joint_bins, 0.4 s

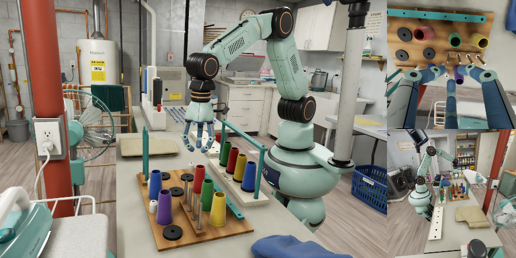R joints -23 20 93 -4 60 -44, 459 189 233, -1 -1 -100, 37 93 -1, 25, tips 0 -20 146, 18 11 147, -18 10 147. Torso joints 270. Base. Camera 683 919 525, -26 -92 -29, -97 25 5

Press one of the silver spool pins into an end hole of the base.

137 156 124 131 102 109 46 128 128 128 128 128 128 128 128 128 128 128 128 128
